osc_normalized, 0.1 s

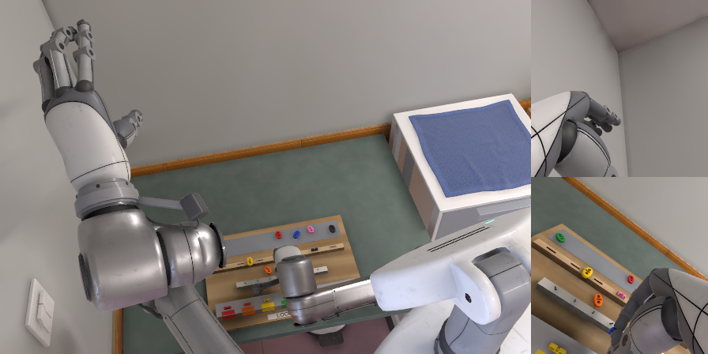R 518 -96 55, 1 0 -100, 83 -56 0, 0, tips 18 43 122, 20 58 123, 7 48 70, -11 45 62. L 503 147 853, 76 -62 -17, -35 -19 -92, 104, tips 9 10 133, 25 -112 135, 6 -113 135, -11 -113 131. Base. Camera -7 313 1235, 52 -39 -76, -66 -75 -8

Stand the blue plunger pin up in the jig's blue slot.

[-0.103, -0.034, 0.002, -0.004, -0.004, -0.010, 1.00, 0.000, 0.000, 0.000, 0.000, 0.000, 0.000, 0.000, 0.000, 0.000, 0.000, 0.000, 0.000, 0.000, 0.000, 0.000, 0.000, 0.000, 0.000, -1.00, 0.000, 0.000, 0.000, 0.000, 0.000, 0.000, 0.000, 0.000, 0.000, 0.000, 0.000, 0.000, 0.000, 0.000, 0.000]
